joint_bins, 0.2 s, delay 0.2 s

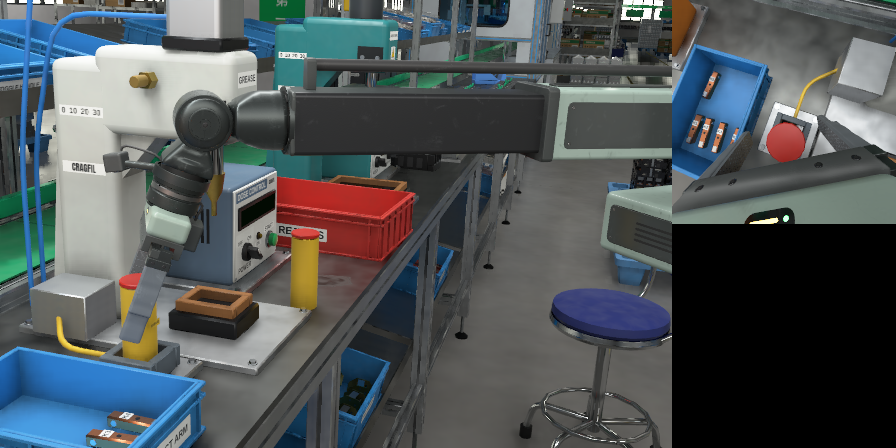R joints -77 309 0 -70 0, 259 894 84, 8 34 -94, 97 -22 0, 110. Torso joints 696. Camera -647 1094 460, 85 -45 -27, -46 -89 4

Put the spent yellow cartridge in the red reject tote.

128 128 128 128 128 94 128
